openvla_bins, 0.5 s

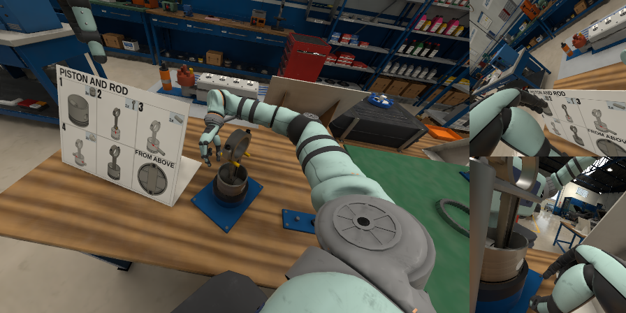R -67 14 501, 17 94 29, -57 34 -75, 17, tips 12 18 104, 13 61 105, 5 36 62. L -184 -148 203, -11 68 72, 59 63 -50, 81, tips 13 10 103, 18 -89 104, 3 -90 105. Base. Camera 464, 11 -68 -72

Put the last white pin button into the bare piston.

135 116 134 142 124 139 85 128 121 128 128 136 128 128 128 128 128 128 128 128 128 128 255 128 128 128 128 128 128 128 128 128 128 128 128
